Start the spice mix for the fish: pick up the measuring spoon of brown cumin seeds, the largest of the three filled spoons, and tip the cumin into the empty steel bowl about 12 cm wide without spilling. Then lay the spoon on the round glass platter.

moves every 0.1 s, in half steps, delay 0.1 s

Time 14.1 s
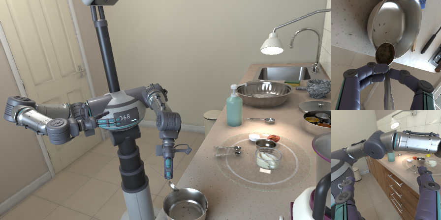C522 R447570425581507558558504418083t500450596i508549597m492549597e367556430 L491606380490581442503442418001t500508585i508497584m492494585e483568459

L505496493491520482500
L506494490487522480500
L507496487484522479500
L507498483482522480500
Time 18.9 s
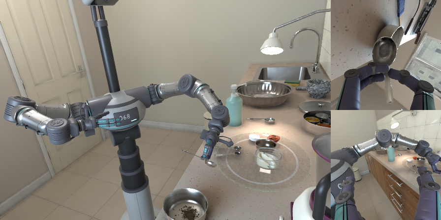C522 R447570425581507558558504418083t500450596i508549597m492549597e367556430 L520604399452552430492418444000t500508585i508498584m492494585e521565479

L547506559520512469500
L549506558519512467500
L549504558519512467500
L547506559520512469500
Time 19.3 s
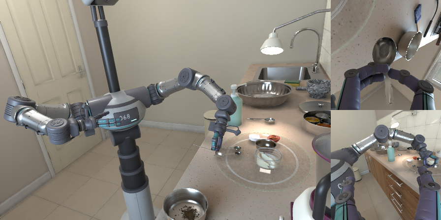C522 R447570425581507558558504418083t500450596i508549597m492549597e367556430 L531606412460571442469430435000t500508585i508498584m492494585e522559483

L546508557520512469500
L546508557520512469500
L545508555520512469500
L545508553520512469500e501486515
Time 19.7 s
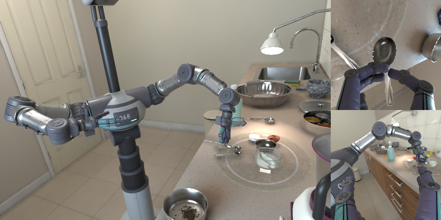C522 R447570425581507558558504418083t500450596i508549597m492549597e367556430 L542608425475586457449450430000t500508585i508498584m492494585e521555487

L544510551519512467500
L543510550519512467500
L538510545518512470500
L536512542519510472500
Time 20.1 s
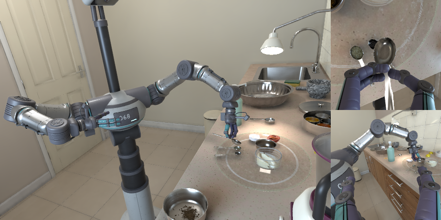C522 R447570425581507558558504418083t500450596i508549597m492549597e367556430 L551610436493595471434474430001t500508585i508498584m492494585e521551489

L531510536515508474500t500498499m500502500
L526510531513508477500
L525510530510506485500
L525512530505504493500t500498500i500501500
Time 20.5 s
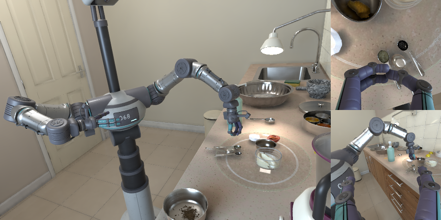C522 R447570425581507558558504418083t500450596i508549597m492549597e367556430 L558612444510598482426495433000t500506583i508498584m492499583e519549489

L519510524
L509506513t500498499m500501500
hold
Lt500499499
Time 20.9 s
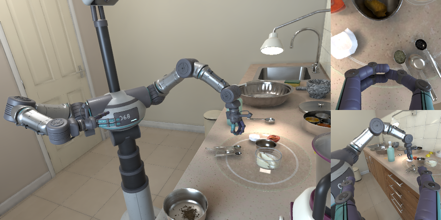C522 R447570425581507558558504418083t500450596i508549597m492549597e367556430 L563614449513598484425499434000t500505583i508498584m492498584e521549491

hold
Lt500500502i500500502m500499502
Lt500509509i500490509m500490510
Lt500525514i500473514m500473515
Lt500539511i500463512m500463512
Lt500535504i500464504m500465504
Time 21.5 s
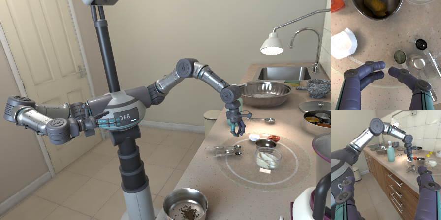C522 R447570425581507558558504418083t500450596i508549597m492549597e367556430 L563614449513598484425499434013t500513592i508489593m492489594e521549491

Lt500523499
Lt500511498i500486497m500486497
hold
hold
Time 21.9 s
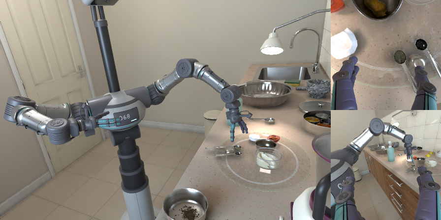C522 R447570425581507558558504418083t500450596i508549597m492549597e367556430 L562614449513598484425499434083t500549597i508454598m492455598e521549491

L501496502500522500500t500497500i500503500m500503500
L501494502502546499500t500493500i500508500m500507500
L500494500502564499500t500490500i500510500m500510500
L496492497503578501500t500490499i500510499m500510499
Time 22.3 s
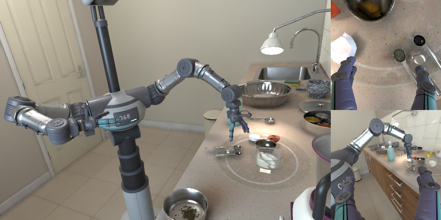C522 R447570425581507558558504418083t500450596i508549597m492549597e367556430 L563614449511598483415500447080t500547597i508455597m492455597e522550493

L495492496505588502500t500491499i500510499m500510499
L494492494507594501500t500493499i500511499m500510499
L492494493506594499500t500494500i500505500m500505500
L491494491506594499500t500495500i500505500m500505500
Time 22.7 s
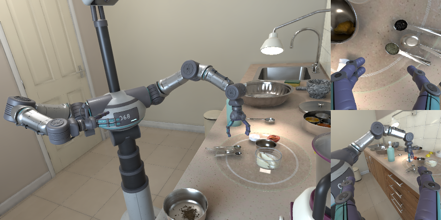C522 R447570425581507558558504418083t500450596i508549597m492549597e367556430 L562612448499599483400500507056t500535596i508468596m492468597e526555495

L490494490507596496500t500498500i500502500m500502500
L487496489508596494500i500506500m500506500
L484498488508594494500t500502500i500501500m500501500
L484498488505594493500t500499500
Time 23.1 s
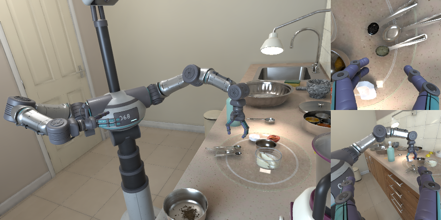C522 R447570425581507558558504418083t500450596i508549597m492549597e367556430 L559611446493599492429500570048t500531596i508472596m492472597e527559491

L486498487503594494500t500499500i500500501m500501500
L486500487502594492500t500494500i500504500m500504500
L484500488501596493500t500499500i500499500m500499500
L484500488499596494500t500498500i500499500m500499500
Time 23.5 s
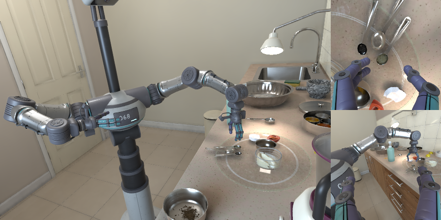C522 R447570425581507558558504418083t500450596i508549597m492549597e367556430 L556611443495600500490500599045t500530596i508474597m492474597e525560488

L487502489499594494500m500498500
L488504491498594496500e506504506
L488506491499596498500
L489506492500596500500
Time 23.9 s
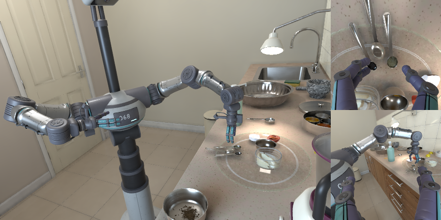C522 R447570425581507558558504418083t500450596i508549597m492549597e367556430 L553612441500600501557500582044t500528596i508473597m492473597e525560488

L492508493500594500500
L492508493500592500500
L494508494500586500500
L496508497500576500500
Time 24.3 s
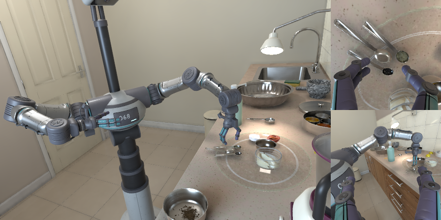C522 R447570425581507558558504418083t500450596i508549597m492549597e367556430 L551614439500600500596500527044t500528596i508473597m492473597e526561488

L497508499500562500500
L498506501500546500500
L500502500500526500500
hold
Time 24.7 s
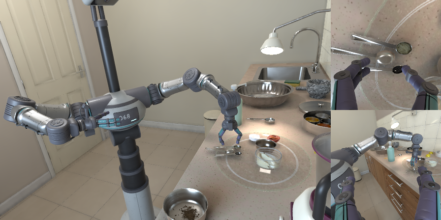C522 R447570425581507558558504418083t500450596i508549597m492549597e367556430 L551615439500600500598500480044t500528596i508473597m492473597e527563488

hold
hold
L500512500499498503500
L499524498500498504500
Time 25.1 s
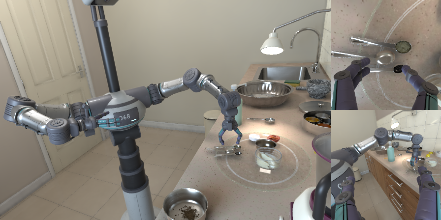C522 R447570425581507558558504418083t500450596i508549597m492549597e367556430 L551615439501600500597500476044t500528596i508473597m492473597e527563488

L497530499500498504500
L497528499500498504500
L500522500
L500516500
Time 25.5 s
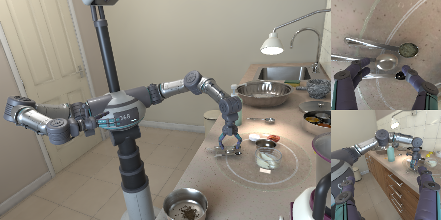C522 R447570425581507558558504418083t500450596i508549597m492549597e367556430 L550621438497600500597503478044t500528596i508473597m492473597e527566487

L500512500
L500506500
hold
hold
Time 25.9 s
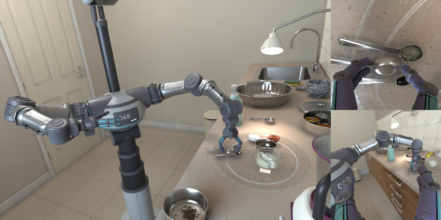C522 R447570425581507558558504418083t500450596i508549597m492549597e367556430 L550623438497600500597503478044t500528596i508473597m492473597e527567486

L500502500t500497500i500504500m500503500
Lt500495500i500505500m500505500
Lt500495500m500505500
L500502500t500495500i500505500m500505500
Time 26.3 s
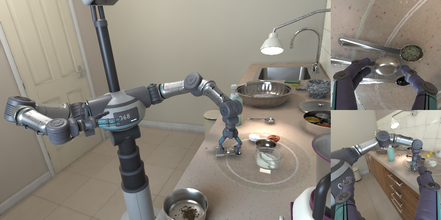C522 R447570425581507558558504418083t500450596i508549597m492549597e367556430 L550623438497600500597503478040t500526596i508474596m492475597e527567486

Lt500495500i500505500m500505500
Lt500500499i500505501m500505500
Lt500502500i500504501m500505500
Lt500502500i500505500m500499500
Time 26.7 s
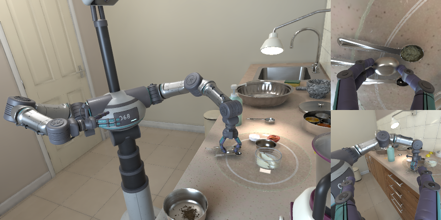C522 R447570425581507558558504418083t500450596i508549597m492549597e367556430 L550624438497600500597503478031t500522596i508479597m492480597e527568486

Li500505500
Li500506500m500498500
Li500505500
hold
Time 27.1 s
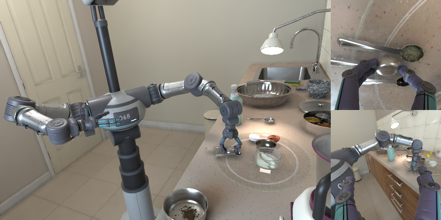C522 R447570425581507558558504418083t500450596i508549597m492549597e367556430 L550624438497600500597503478031t500524596i508484597m492480597e527568486

Lt500495499i500503499m500504499
Lt500493499
hold
Lt500494499i500505498m500503500
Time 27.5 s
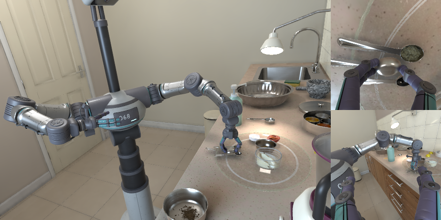C522 R447570425581507558558504418083t500450596i508549597m492549597e367556430 L550624438497600500597503478029t500524596i508485597m492482596e527567486

L500498500t500494499i500507498m500504500
L500496500t500492498m500505499
L500494500i500508498m500505499
L498492501m500506499
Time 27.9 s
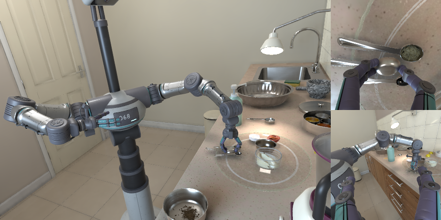C522 R447570425581507558558504418083t500450596i508549597m492549597e367556430 L550623438497600500597503478027t500523596i508486597m492482597e527567486

L498492501
L501492502
L501494502
hold
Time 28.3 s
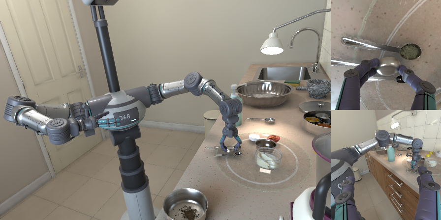C522 R447570425581507558558504418083t500450596i508549597m492549597e367556430 L550622438497600500597503478027t500522596i508486597m492483597e527567486

hold
hold
L500492500
L501486502
L506484506
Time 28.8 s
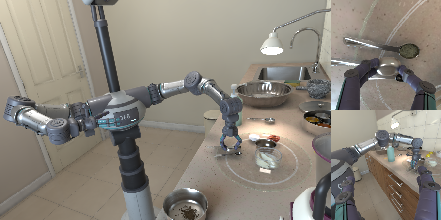C522 R447570425581507558558504418083t500450596i508549597m492549597e367556430 L550621438497600500597503478027t500523596i508486597m492483597e527566487

L511484512
L522488520
L533492528501498497500
L542494532
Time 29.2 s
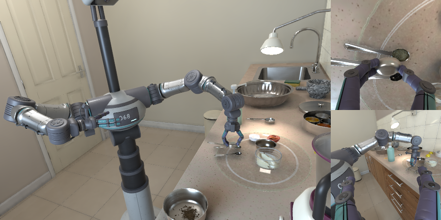C522 R447570425581507558558504418083t500450596i508549597m492549597e367556430 L554618441497600500597503478027t500523596i508486597m492483597e528565488

L545498533
L544504531
L540508528
L534514520499498498500
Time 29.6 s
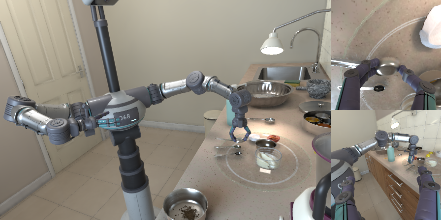C522 R447570425581507558558504418083t500450596i508549597m492549597e367556430 L563618448498600501598502479027t500523596i508486597m492483597e530567491

L525518514
L515518508
L506518503
L503514501
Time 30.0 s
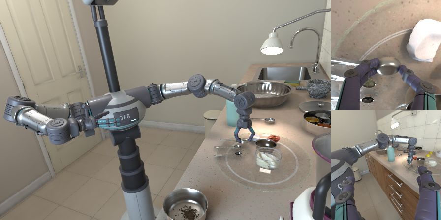C522 R447570425581507558558504418083t500450596i508549597m492549597e367556430 L568622451499600500598501480027t500523596i508486597m492483597e531571491

L500508500
hold
hold
hold
